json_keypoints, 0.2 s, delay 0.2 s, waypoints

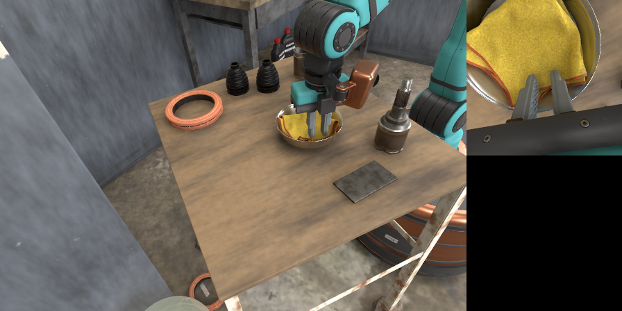R 529 262 851, -1 0 -100, -100 -9 1, 18. Camera 681 778 1297, 6 -72 -69, -99 4 -13
{"arm": {"points": [529.8, 262.4, 970.9, 548.1, 263.7, 850.8, 510.3, 260.2, 851.0]}}

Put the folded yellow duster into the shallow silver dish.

{"arm": {"points": [529.7, 262.1, 961.2, 548.1, 264.0, 841.1, 510.2, 260.7, 841.3]}}
